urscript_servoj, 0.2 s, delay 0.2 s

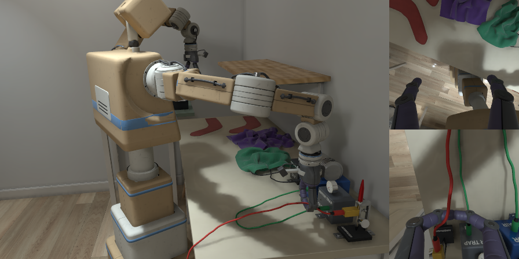R joints 94 82 -109 87 -74 1 37, 285 -584 72, 0 0 -100, 53 85 0, 0, tips 0 -6 129, 0 5 129. L joints 144 16 -115 105 -68 46 -93, 344 159 344, 0 0 -100, 0 -100 0, 126, tips 0 75 146, 0 -74 147. Torso joints 524. Base. Camera -366 -1106 581, 47 83 -31, 86 -50 -5
servoj([1.6423, 1.4395, -1.8951, 1.5189, -1.2973, 0.0152, 0.6421]) # right
rq_move(255) # right
set_thumb([0.000, -0.006, 0.129]) # right
set_index([0.000, 0.005, 0.129]) # right
servoj([2.5097, 0.2879, -2.0111, 1.8410, -1.1921, 0.8075, -1.6307]) # left
rq_move(0) # left
set_thumb([0.000, 0.075, 0.146]) # left
set_index([0.000, -0.074, 0.147]) # left
set_torso([0.524])
set_base([0.000, 0.000, 0.0000])

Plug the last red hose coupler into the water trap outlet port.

servoj([1.6708, 1.3588, -1.8807, 1.7663, -1.3438, -0.0302, 1.1557]) # right
set_thumb([0.000, 0.017, 0.109]) # right
set_index([0.000, -0.027, 0.096]) # right
servoj([2.5022, 0.2914, -2.0101, 1.8496, -1.1872, 0.7971, -1.6230]) # left
set_torso([0.527])
set_base([0.000, 0.000, -0.0001])
